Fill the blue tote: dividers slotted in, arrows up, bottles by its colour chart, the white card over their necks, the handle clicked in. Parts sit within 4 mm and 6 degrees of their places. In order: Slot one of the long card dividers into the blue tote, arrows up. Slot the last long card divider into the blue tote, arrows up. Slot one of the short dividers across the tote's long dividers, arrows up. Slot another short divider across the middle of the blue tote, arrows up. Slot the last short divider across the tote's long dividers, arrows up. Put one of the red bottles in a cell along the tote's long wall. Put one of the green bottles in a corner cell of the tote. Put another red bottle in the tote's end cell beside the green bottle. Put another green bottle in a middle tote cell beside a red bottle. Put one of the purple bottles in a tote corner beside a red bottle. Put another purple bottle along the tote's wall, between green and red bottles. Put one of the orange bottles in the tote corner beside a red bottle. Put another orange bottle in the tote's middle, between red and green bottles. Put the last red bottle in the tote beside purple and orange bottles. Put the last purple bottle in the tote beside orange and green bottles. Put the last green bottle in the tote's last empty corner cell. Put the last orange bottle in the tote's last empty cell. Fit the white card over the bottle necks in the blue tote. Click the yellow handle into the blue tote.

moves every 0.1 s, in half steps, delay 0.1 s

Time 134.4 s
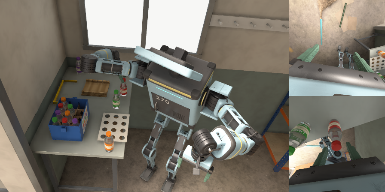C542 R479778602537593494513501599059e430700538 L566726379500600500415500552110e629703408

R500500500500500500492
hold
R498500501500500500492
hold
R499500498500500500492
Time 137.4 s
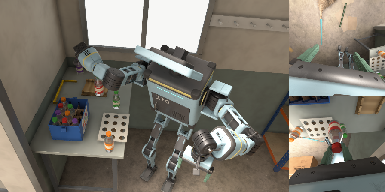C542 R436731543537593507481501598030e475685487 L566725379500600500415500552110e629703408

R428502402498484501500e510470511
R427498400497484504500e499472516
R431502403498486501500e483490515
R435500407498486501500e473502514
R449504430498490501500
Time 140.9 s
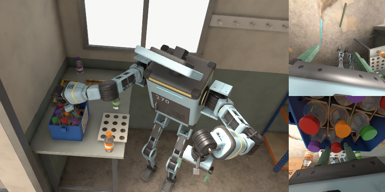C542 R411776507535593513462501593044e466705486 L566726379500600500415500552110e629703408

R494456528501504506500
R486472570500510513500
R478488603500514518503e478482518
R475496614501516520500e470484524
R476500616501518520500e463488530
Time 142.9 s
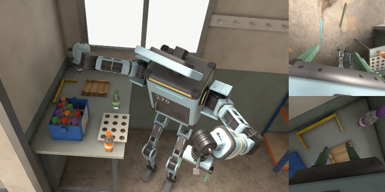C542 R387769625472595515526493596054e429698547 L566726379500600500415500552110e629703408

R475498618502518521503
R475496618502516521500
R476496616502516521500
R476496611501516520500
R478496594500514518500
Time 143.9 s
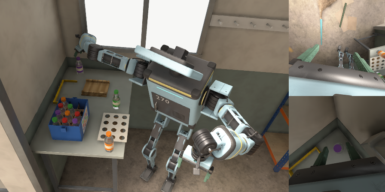C542 R378769668453585524547501588057e432708583 L566726379500600500415500552110e629703408

hold
R498512501501500502494
R498532501
R500544500500500500491
R499546498
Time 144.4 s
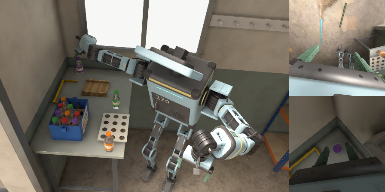C542 R378773668452584525547501588045e432709584 L566726379500600500415500552110e629703408

R499534498
R500516500
R502504499500500500492
hold
R500500500498500501492
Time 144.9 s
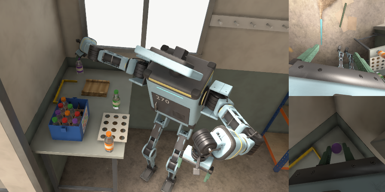C542 R378779668453585525547500588036e432710585 L566725379500600500415500552110e629703408

hold
R500500500500500500492
hold
hold
hold
R500484500
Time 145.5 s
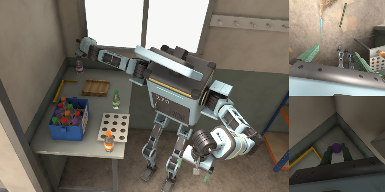C542 R378779668452585524547501588030e433710586 L566726379500600500415500552110e629703408

R500458500
R500430487
R504408464500496500500
R508412436500492500500
R513436406503490501500
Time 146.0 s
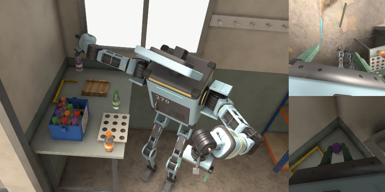C542 R379763663452585523545501589030e430703575 L566725379500600500415500552110e629703408

R515458387503488501500
R515470378500486500500
R515474380499486498500
R517474379499484498500
R517474379500484500500
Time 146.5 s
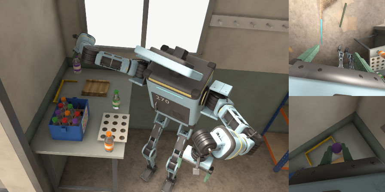C542 R383752632450585518534500594030e431692545 L566725379500600500415500552110e629703408

R517474379500486500500
R516474377500486500500
R516474377499486498500
R517474379499486498500
R515474380500486500500e562480410
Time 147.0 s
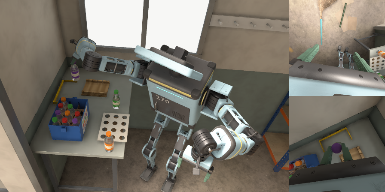C542 R386745602448585511522500598030e440687523 L566725379500600500415500552110e629703408

R517474379500486500500e566486417
R517472379500484500500e573494414
R517472379500486500500e574500424
R516474382500486500500e578502429
R516474382500486500500e582502436
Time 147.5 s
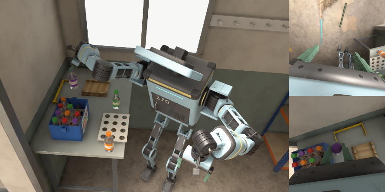C542 R391737566447585504508500600030e463685495 L566726379500600500415500552110e629703408

R516474386500486500500
R514478403500488500500
R510482427500492500500
R505490457500494500500
R503494483
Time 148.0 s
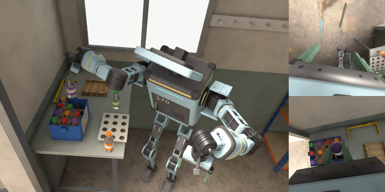C542 R395731541447585499498500600030e478686485 L566726379500600500415500552110e629703408

hold
R500498500
hold
R500510500
R500534500
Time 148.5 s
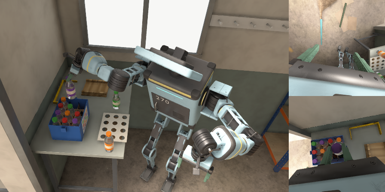C542 R395732539447585498496500600030e479687485 L566725379500600500415500552110e629703408

R500554500
R501562502
R501560502
R503556501e493526495
R502546499e493518499
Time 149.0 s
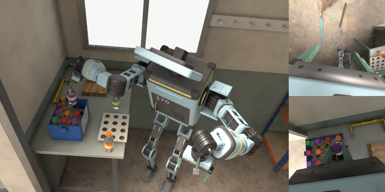C542 R394746539446584498496500600030e477694483 L566726379500600500415500552110e629703408

R500536500
R503540501
R503548501
R501562502
R500570500
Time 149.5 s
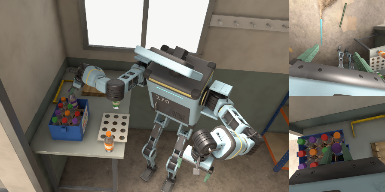C542 R395762539446584498497500600030e474703482 L566726379500600500415500552110e629703408

R502568499
R502558499
R502540499
R502526499
R501514502
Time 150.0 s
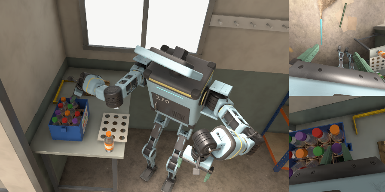C542 R394776538446584498496500600030e472713481 L566725379500600500415500552110e629703408

hold
hold
hold
R500502500500500500514
hold
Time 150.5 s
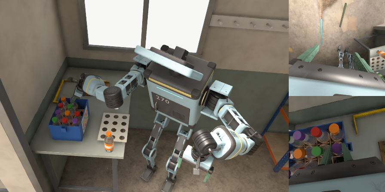C542 R395777538446584498496500600031e472713481 L566726379500600500415500552110e629703408

hold
hold
R500494500
R500470500
R502446499
R502438499
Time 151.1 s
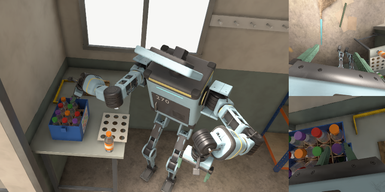C542 R394773538446584498496501600044e473709481 L566726379500600500415500552110e629703408

R500446500
R498468501
hold
hold
hold
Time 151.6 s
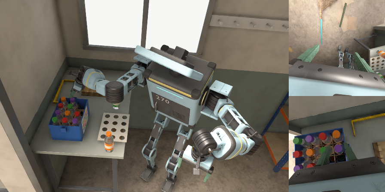C542 R395763539446584498496500600044e474705482 L566726379500600500415500552110e629703408

B499500500
B491500500
B477501500
B462501500
B451501499
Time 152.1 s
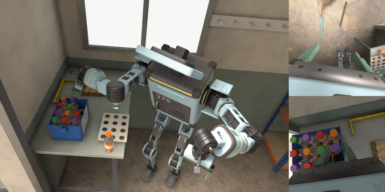C542 R399764545447584498496500600044e479705489 L570726385500600501415500552110e634703415

R505496506 B446501499
B448501500
B455501500
B468501500
B484501500
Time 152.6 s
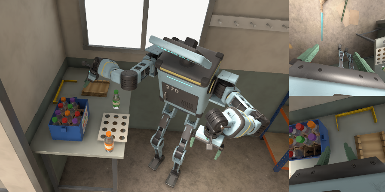C542 R414763569446584497496501600044e493705511 L585725409499600500415500552110e648703437

hold
hold
hold
hold
hold
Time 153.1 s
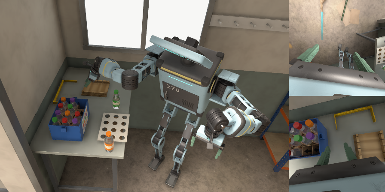C542 R414763568446584498496500600044e493705511 L585726408500600500415500552110e649703437

hold
hold
hold
hold
R504500500501498497503
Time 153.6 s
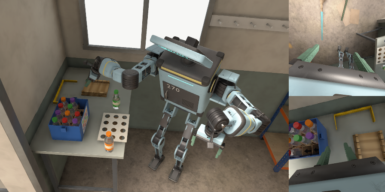C542 R414763568446584498496500600044e494705511 L585726409500600500415500552110e649703437

R529504499504494489500
R556506496506488477500
R588508496509480464500
R610510496511476456506
R621510495513474451500
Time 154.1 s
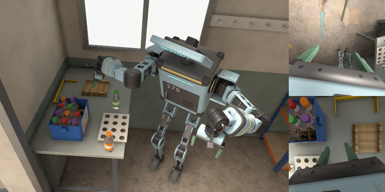C542 R432765568469595498482496598053e499702510 L585725409500600500415500552110e649703437

R618510494511474452500e532484493
R573506499506484468500e517464503
R525502501503494487500e505446513
Re501434520
Re499434525
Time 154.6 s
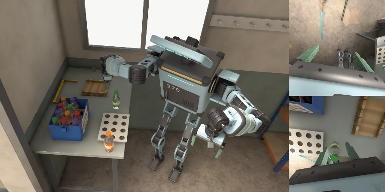C542 R449767567492600501468497595053e503691511 L585726409500600500415500552110e649703437

Re498436528
Re499438530
R501502502e495442534
Re495440538
R527502500504494489503e503450532
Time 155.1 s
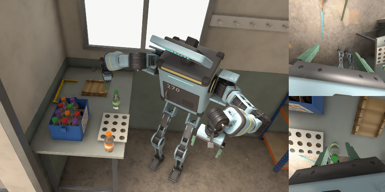C542 R449767567492600501468497595053e502677518 L585725409500600500415500552110e649703437

R573504499510484470500e520478508
R591502499511480463500e526502489
R578502499509484469500e521502492
R547502499505490479500e510492502
R518502500e502494504
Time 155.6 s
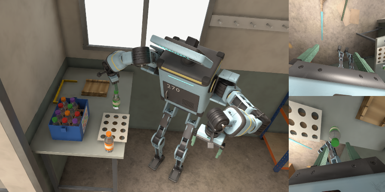C542 R467768566517598509455500589056e507670521 L585726409500600500415500552110e649703437

R504500500499500498503e499498503
R500500500499500498500e499500498
R500500500
R500500500500500500500
hold
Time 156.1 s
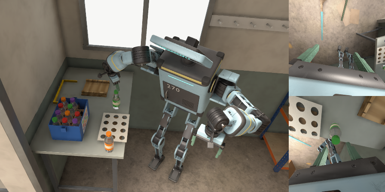C542 R467768566518598508454501589059e507670521 L585726409500600500415500552110e649703437

hold
hold
R499522498500500500492
R499544498
R499550498500500500492
R499542498500500500493
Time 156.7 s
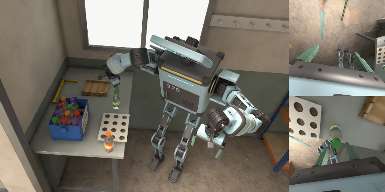C542 R467774566518598508454501589047e504673520 L585726409500600500415500552110e649703437

R500524500
R500508500498500501492
hold
R500500500500500500492
hold
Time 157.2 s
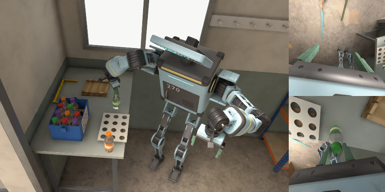C542 R467778566518598508454501589030e500676520 L585725409500600500415500552110e649703437

R500500500500500500492
hold
Re498490505
Re486468530
Re478448549
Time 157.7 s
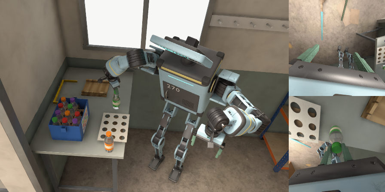C542 R467778566518598508454501589030e499673522 L585726409500600500415500552110e649703437

Re476444559
R501500502500500500500e473448563
Re473454563
Re475460562
Re477468561
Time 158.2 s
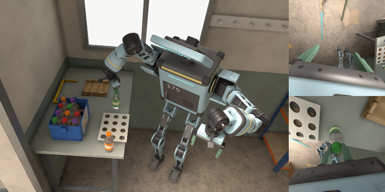C542 R467778566518598509454500589030e494662535 L585725409500600500415500552110e649702438

Re479472560
Re478476558
R500488500e492474551
R498464501e523468531
R497434499e562472489
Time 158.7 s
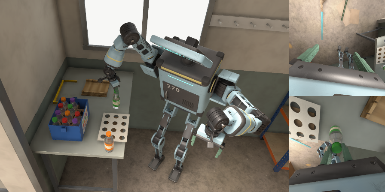C542 R467775566518598508454501589030e491653551 L585726409500600500415500552110e649703437

R493404495e595480452
R489408492e587492451
R493452495
R497488499
hold
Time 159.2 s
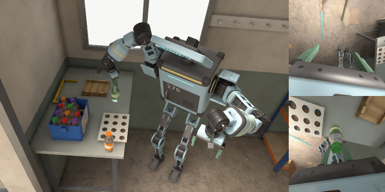C542 R466758565518598508454501589030e507650543 L586726408500600500415500552110e649703437

hold
hold
hold
hold
R475490499
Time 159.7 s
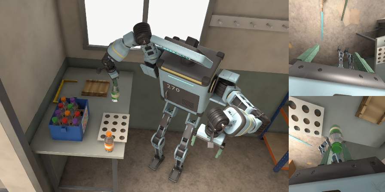C542 R466759565518598508454501589030e507650543 L585725409500600500415500552110e649703437

R451480496e484524472
R429466489e482540451
R419452481e482548446
R420434471e488548450
R430422464e492542457
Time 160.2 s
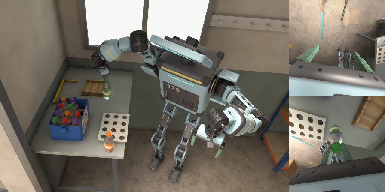C542 R447748561518598508454501589030e502660533 L585726409500600500415500552110e649703437

R434418459e487524479
R433424456e474512502
R423448449e456516511
R413468443e441526512
R412488441e433534514
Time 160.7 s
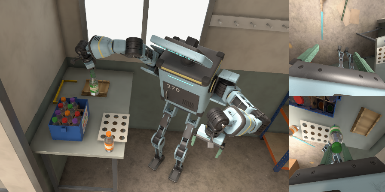C542 R429731550518598508454501589030e496664531 L585726409500600500415500552110e649703437

R417500443e432540516
R435504457
R456502471
R479500486
hold
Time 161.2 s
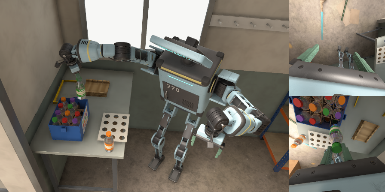C542 R412731538518598508454501589030e479675535 L585725409500600500415500552110e649703437

R499498498
hold
hold
R501522502
R501546502
